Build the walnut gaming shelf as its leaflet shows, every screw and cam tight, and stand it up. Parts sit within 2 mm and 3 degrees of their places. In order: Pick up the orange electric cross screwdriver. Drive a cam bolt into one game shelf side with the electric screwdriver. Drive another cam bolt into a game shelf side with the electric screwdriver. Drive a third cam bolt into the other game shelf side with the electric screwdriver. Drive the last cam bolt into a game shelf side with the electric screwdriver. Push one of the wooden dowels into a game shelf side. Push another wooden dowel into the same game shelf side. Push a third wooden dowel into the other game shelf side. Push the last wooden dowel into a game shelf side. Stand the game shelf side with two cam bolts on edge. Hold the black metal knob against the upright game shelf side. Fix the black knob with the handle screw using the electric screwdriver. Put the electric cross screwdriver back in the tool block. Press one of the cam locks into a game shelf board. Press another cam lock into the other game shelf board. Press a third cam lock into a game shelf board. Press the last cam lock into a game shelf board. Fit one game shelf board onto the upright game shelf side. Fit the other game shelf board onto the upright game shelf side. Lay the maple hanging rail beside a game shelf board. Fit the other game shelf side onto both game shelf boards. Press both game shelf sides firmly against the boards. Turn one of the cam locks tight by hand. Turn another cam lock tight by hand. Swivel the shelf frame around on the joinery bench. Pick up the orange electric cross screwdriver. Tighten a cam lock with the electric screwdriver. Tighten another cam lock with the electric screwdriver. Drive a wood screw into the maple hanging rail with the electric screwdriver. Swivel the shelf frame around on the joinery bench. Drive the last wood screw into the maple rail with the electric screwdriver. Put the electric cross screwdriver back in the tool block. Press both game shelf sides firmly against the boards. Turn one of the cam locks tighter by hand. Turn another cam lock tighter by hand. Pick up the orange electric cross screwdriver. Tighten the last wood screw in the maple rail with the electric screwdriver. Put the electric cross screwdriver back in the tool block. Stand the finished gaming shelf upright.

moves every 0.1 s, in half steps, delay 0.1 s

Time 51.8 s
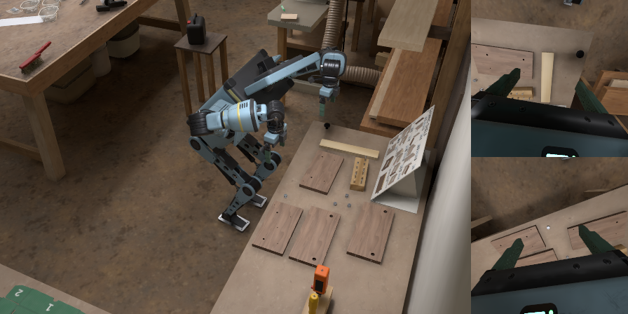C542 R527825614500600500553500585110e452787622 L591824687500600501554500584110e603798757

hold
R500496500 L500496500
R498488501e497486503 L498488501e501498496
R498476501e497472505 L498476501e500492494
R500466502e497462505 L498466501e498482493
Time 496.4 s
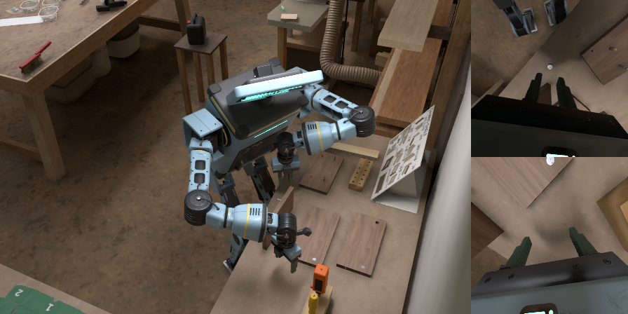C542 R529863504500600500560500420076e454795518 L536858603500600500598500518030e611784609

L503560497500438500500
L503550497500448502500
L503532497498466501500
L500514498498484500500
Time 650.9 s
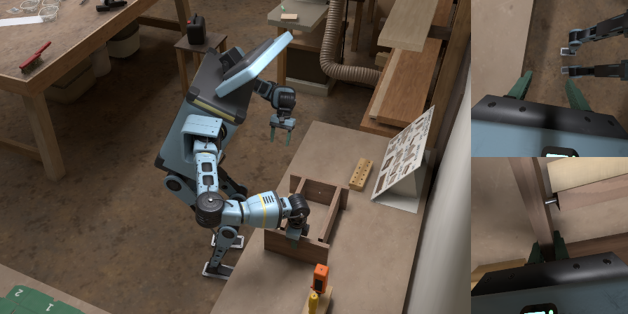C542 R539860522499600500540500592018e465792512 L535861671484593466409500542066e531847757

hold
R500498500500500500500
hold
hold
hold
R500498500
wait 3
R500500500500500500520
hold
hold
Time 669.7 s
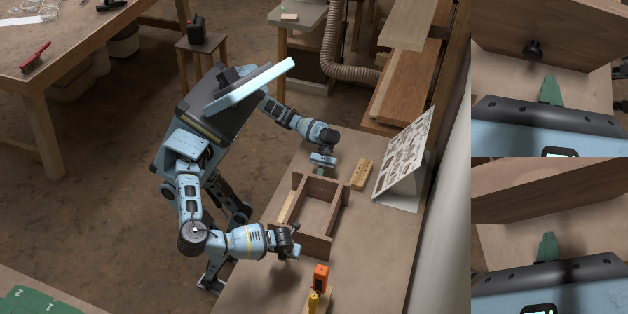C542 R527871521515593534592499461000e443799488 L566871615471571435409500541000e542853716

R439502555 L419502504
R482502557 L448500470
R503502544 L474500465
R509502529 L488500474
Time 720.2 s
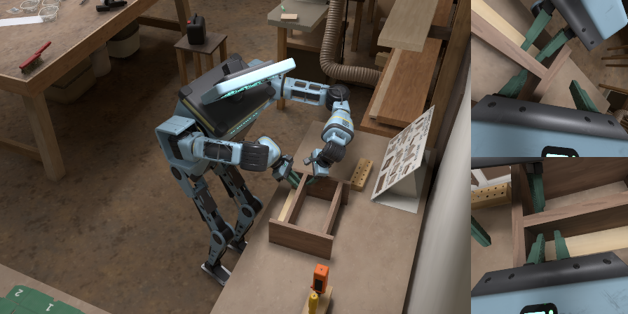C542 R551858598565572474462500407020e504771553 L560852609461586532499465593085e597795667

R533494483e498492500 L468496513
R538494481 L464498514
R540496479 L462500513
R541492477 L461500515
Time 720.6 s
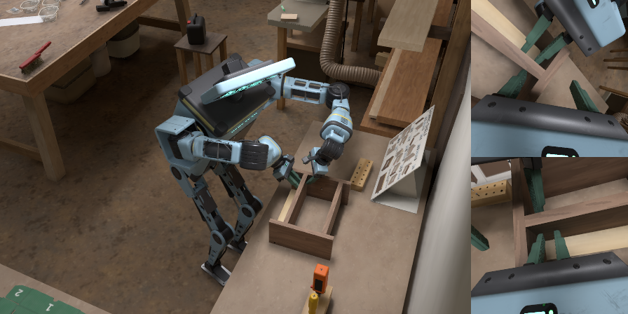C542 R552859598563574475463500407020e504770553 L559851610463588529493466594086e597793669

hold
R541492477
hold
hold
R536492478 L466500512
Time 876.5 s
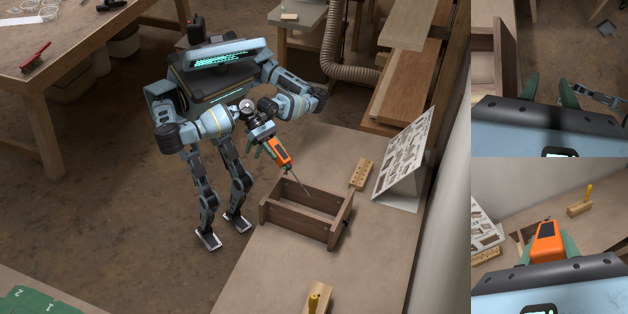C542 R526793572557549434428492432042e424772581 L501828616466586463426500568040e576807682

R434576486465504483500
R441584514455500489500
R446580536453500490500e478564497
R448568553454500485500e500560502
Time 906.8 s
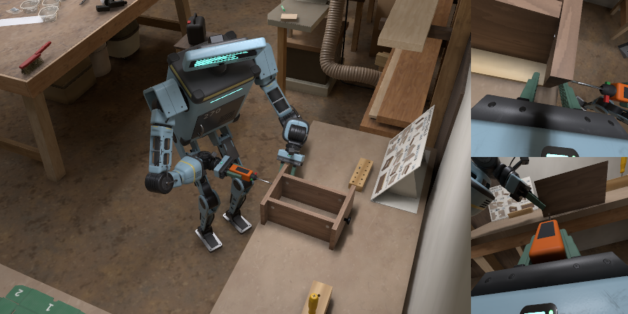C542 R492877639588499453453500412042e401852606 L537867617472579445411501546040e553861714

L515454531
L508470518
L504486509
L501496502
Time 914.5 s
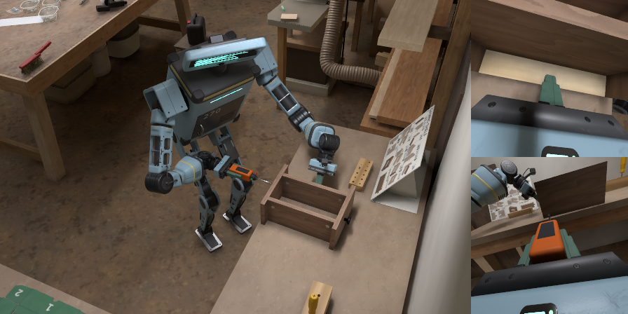C542 R492877639588499453453500412042e401852606 L570867600474582449411500546000e563846698

L498484500
hold
hold
hold
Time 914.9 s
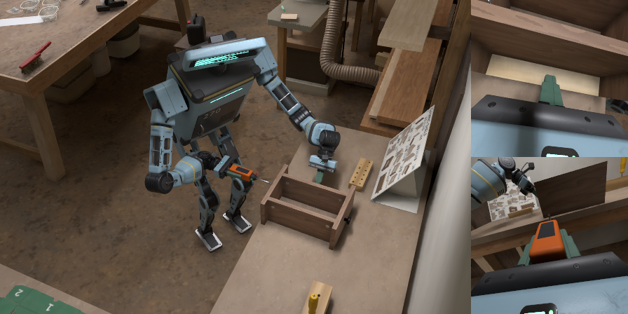C542 R492877639588499453453500412042e401852606 L570864600474582449411500546000e564845697

hold
hold
L500502500
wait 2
R484500490 L500486500
R465500475 L502466500e514484495
R442498459 L502442500
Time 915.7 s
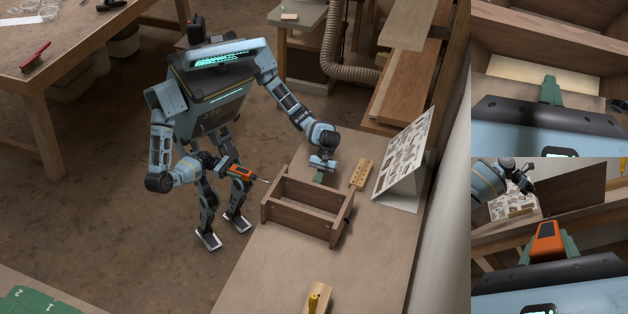C542 R489877637588499452452500412042e397850605 L570862600474582449411500546000e565844696

R425498446e429448472 L501428504502502499500
R414500439e424438473 L501430513503508495500
R415498438 L504440526503518486500
R421498443499500498500e414442499 L508460549506532475500
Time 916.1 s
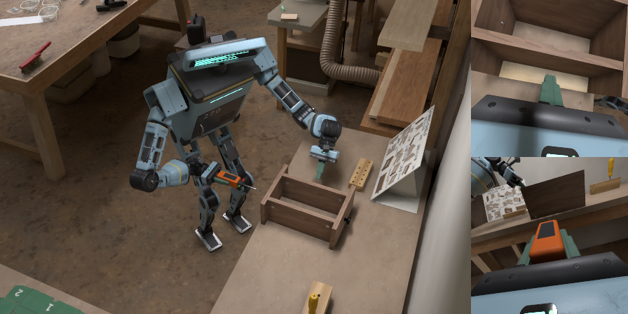C542 R472877626588500453453500412042e380837599 L570847601474583451413503550000e569837694

R430498450e422448507 L512474569511546466500
R449500465e451462504 L514482578513554464500e555458543
R470500478 L515484580515556467500e567438554
R486500490 L515484580516556469500e566428558
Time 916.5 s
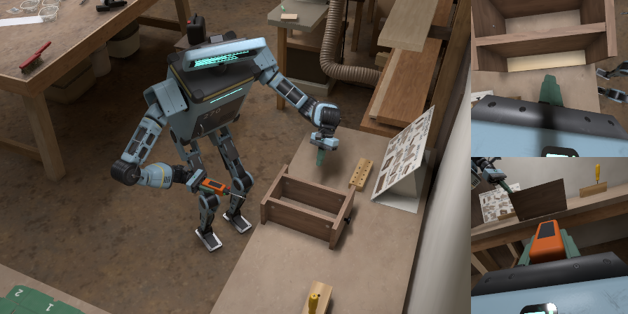C542 R460877617588499452452501412042e369829600 L572842614481591463434516573000e577832700

L513482580517558471500e557422553
L513482580521558474500e548420549
L516482578520558478500e540420547
L516482578521558481500e532424545
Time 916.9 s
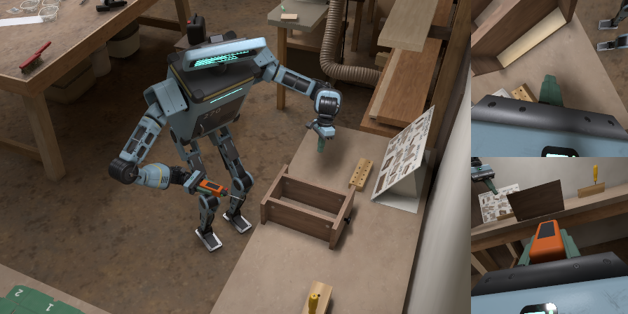C542 R458877615588499452452501412042e368828600 L576837633491598484481514597000e591811714

L513482573520554484500e523426539
R500498498 L509486554517540490500e515444531
L506492534512526493500e508464518
L502496517505514497500e502484507
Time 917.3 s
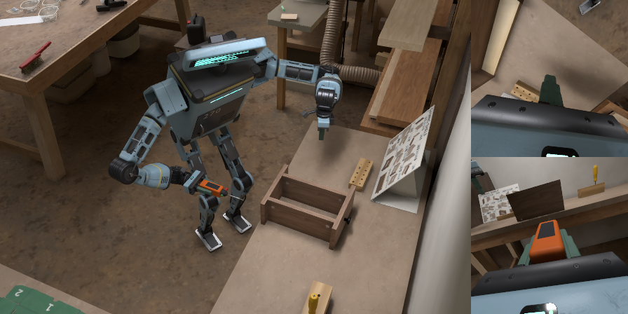C542 R458877615588499452452500412042e368828600 L579834646499600497515503599000e595800720

L501498504e501494504
hold
hold
hold
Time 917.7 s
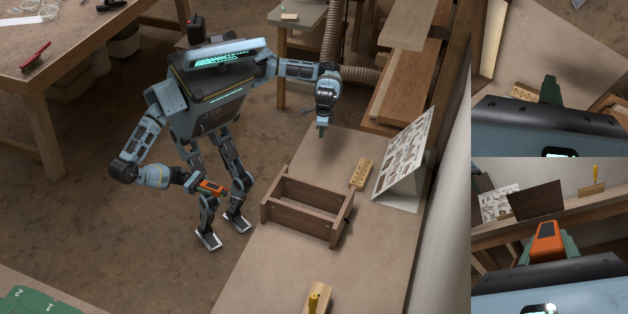C542 R458877615588499452452500412042e368828600 L579834648500600500521500598000e595798722

hold
L500498500
hold
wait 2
B504500496
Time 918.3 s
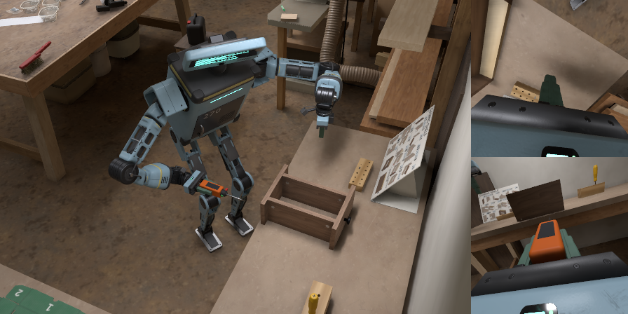C542 R458877615588499452452500412042e368828600 L579833648500600500521500598000e595798722

B516498483
B531495466
B544493451
B551492444
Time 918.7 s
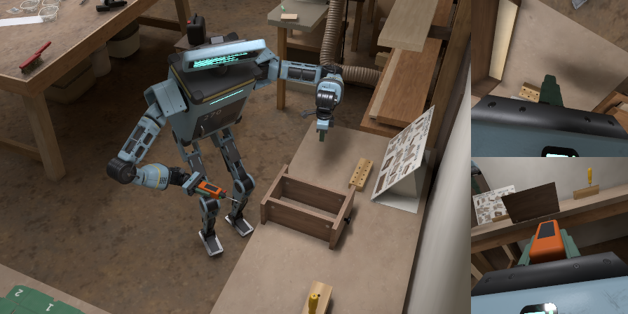C542 R456877610585499448448500415042e365828599 L578833637500600499526501597000e599798708

B552491443
B546492449
L498498501 B534494461
B518497479
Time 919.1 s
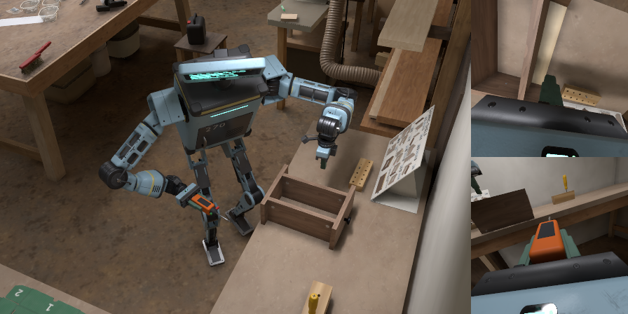C542 R447877587574499433433501426042e355828594 L572834591500600500543500590000e605798656

hold
hold
hold
hold
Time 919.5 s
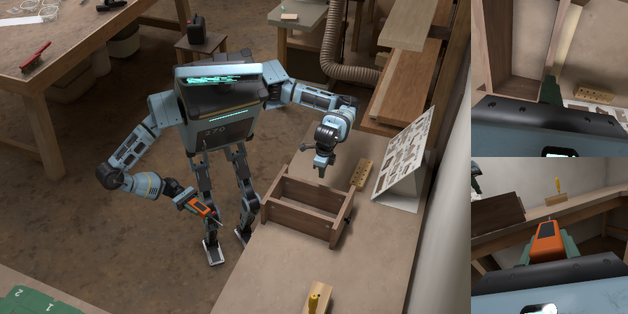C542 R445877586573499432432500427042e354828594 L571833588500600500545500589000e605798654

hold
hold
hold
L494500499500502500540
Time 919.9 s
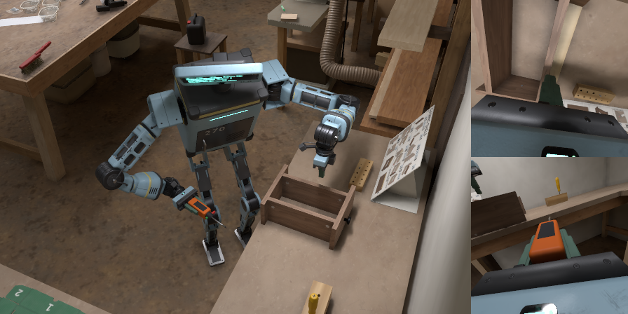C542 R446877586573499432432500427042e355828594 L571833587500600500545500589000e605798654

L489500495500502500540e498490493
L491500496500502498540
L498498500500500500535
L500500502500500500500
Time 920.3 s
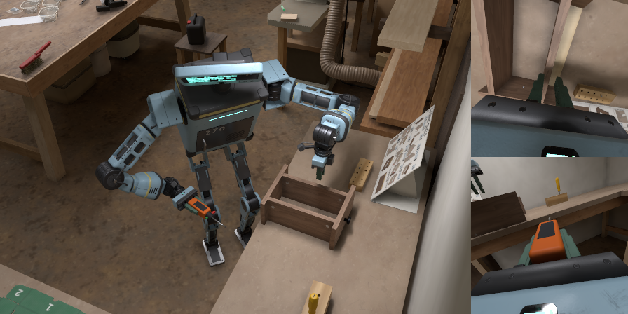C542 R445877586573499431431500427042e355828594 L569833586500600500546500589036e605797653

hold
hold
hold
L496514501
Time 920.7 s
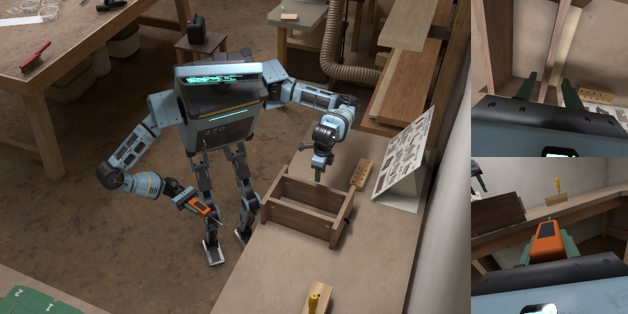C542 R445877586573499432432500427042e355828594 L569833587500600500546500589050e605797653

L488528505
L479546509500502500500
L477560511
L484566506
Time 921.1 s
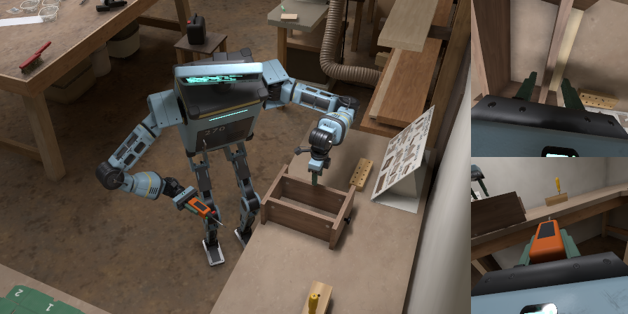C542 R446877586573499432432500427042e355828594 L566841588500600500547500588050e605800653

L495560503
L500554500
L502548500
L500536500
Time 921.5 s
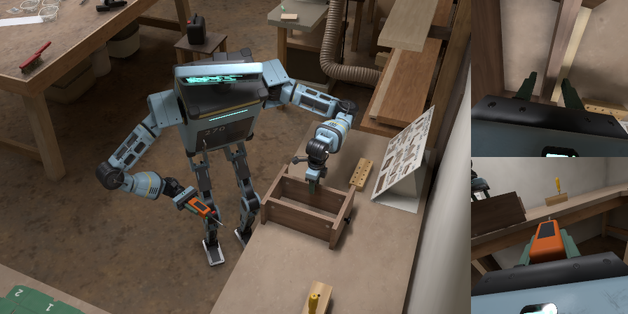C542 R446877586573499432432500427042e355828594 L565854589500600500547500588050e604806655

L500522500
hold
L500502500
L500500500500500500460
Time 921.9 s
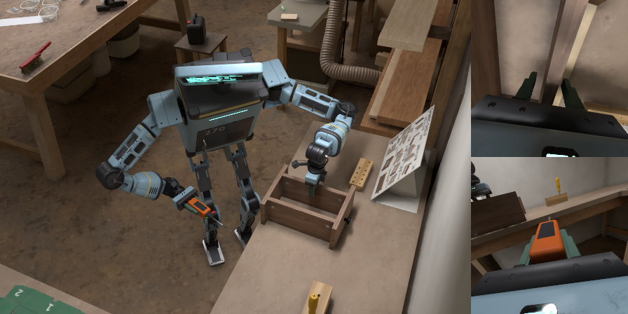C542 R445877586573499431431500427042e355828594 L565858589500600500547500588050e604808655

L500500500500500500460
L500500500500500500460
L500500500500500500464
hold
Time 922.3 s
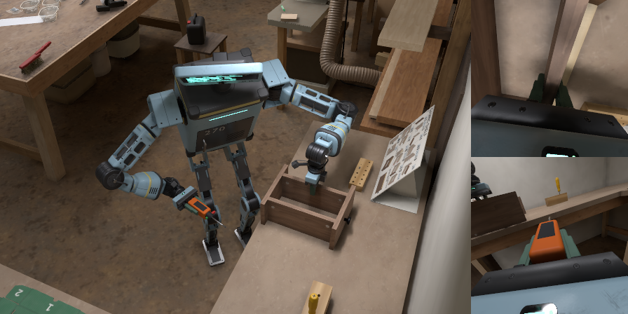C542 R445877586573499431431500427042e355828594 L565858589500600500547500588018e604808655

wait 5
L500500502
hold
hold
L504500501500508500500e502494500
L507498498500514500500e504490501
L512498493500526500500
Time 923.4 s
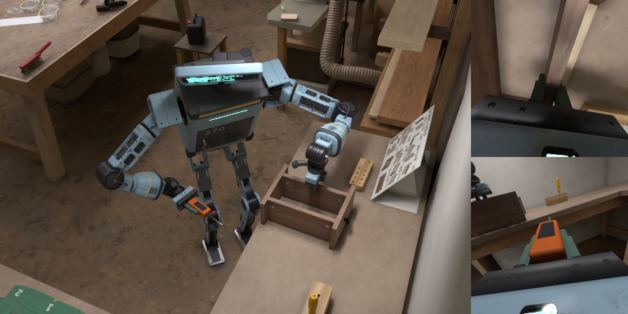C542 R445877586573499431432501427042e354828594 L565858589500600500548500588018e604807655

L516498487500536500500
L516498485500540500500
L514498485500544500500
L515498483500548500500
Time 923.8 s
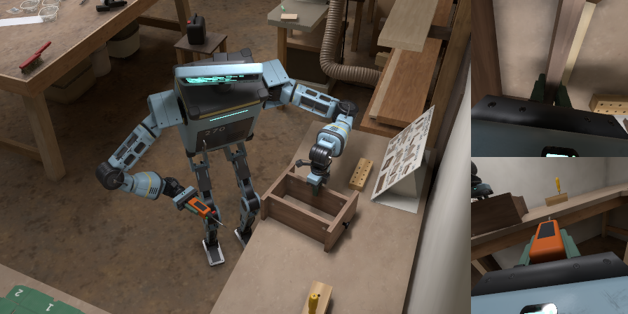C542 R446877586573499432432500427042e354828594 L569858586500600500566500575018e604806654

L515498479500554500500
L515496475498556500500
L511496474498554500500
L509496471500552500500
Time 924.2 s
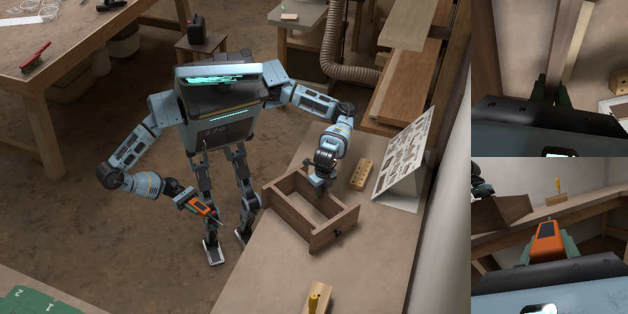C542 R446877586573499431431500427042e354828594 L572858581500600500589500546018e603806651

L507496471500548500500e491488479
L505496472500546500500
L503496472500550500500
L501496471500552500500
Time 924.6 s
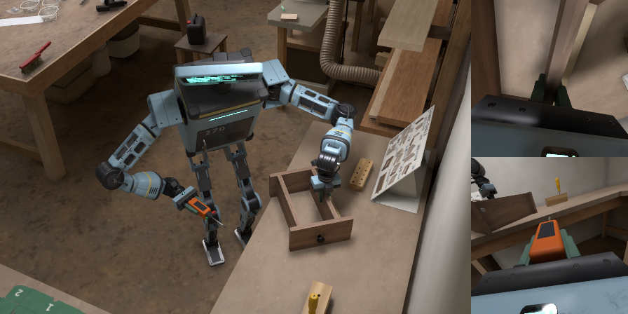C542 R446877586573499431431500427042e355828594 L573858576500600500599500515018e601805648

L499496473498552500500
L495496472498552500500
L493496471498552500500
L490496473498552500500
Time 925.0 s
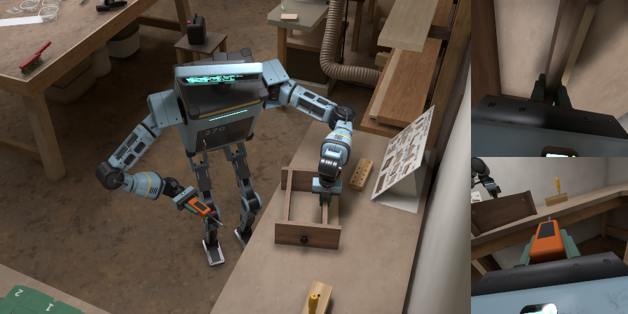C542 R446877586573499431431500427042e355828594 L573858568500600500596500474018e597804641

L490496475498552500500
L487496476498554500500e486486474
L485496476498554500500e485488476
L483496477498554500500
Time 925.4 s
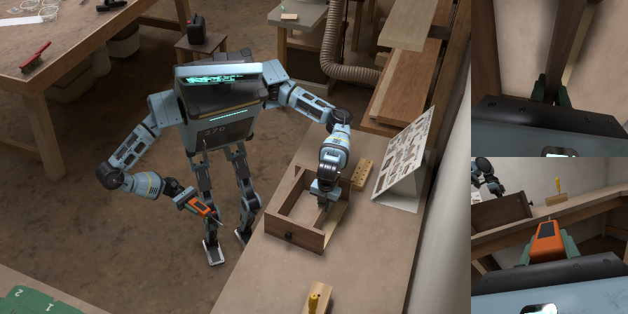C542 R446877586573499431431501427042e355828594 L570858563500600500580500440018e594803636

L480496481498552500500
L480494483498552500500
L479494485498552500500
L477494486498552500500
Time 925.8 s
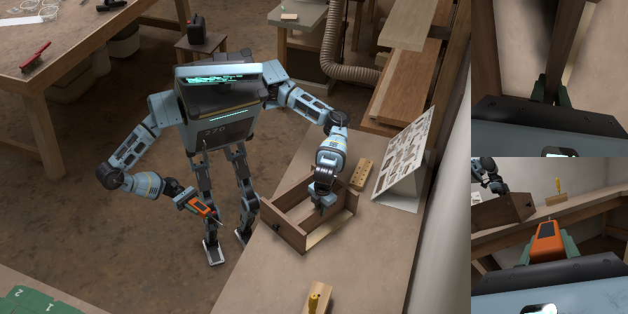C542 R446877586573499431431501427042e355828594 L566858559499600500553500415018e590803632

L474494487498552500500
L474494489498552500500
L475494492498554500500e491490487
L476494496498552500500
